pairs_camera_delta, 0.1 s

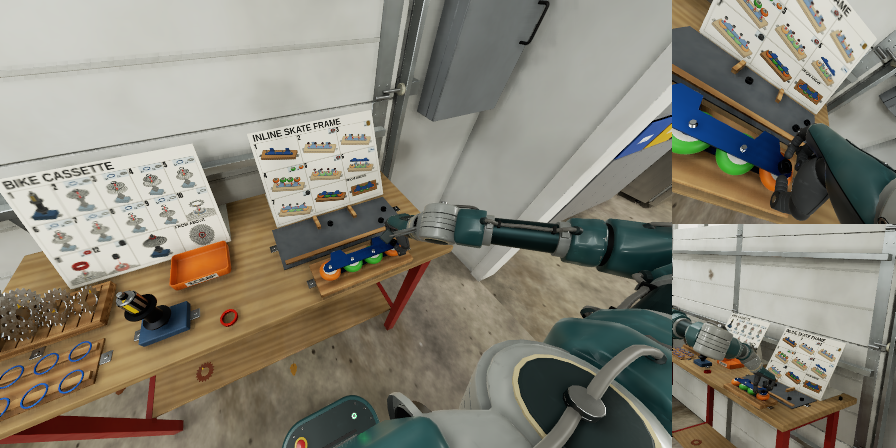R 168 60 656, 2 67 74, -26 -71 65, 14, tips 16 26 106, 17 67 108, 7 44 64, -10 41 57, -22 41 51. Base. Head -23 48. Camera 575, 0 -67 -74

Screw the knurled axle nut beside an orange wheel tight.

position x=-1 y=-1 z=+1 rotation rx=-0.2 ry=-12.7 rz=-13.3 grip=-1 thumb thumb_x=+0 thumb_y=+0 thumb_z=+0 index index_x=+0 index_y=+0 index_z=+0 middle middle_x=+0 middle_y=-1 middle_z=+7 ring ring_x=+0 ring_y=-1 ring_z=+5 little little_x=+1 little_y=-1 little_z=+4 | base forward=+0 left=+0 turn_left=+0.0 | head pan=+0.1 tilt=+0.0
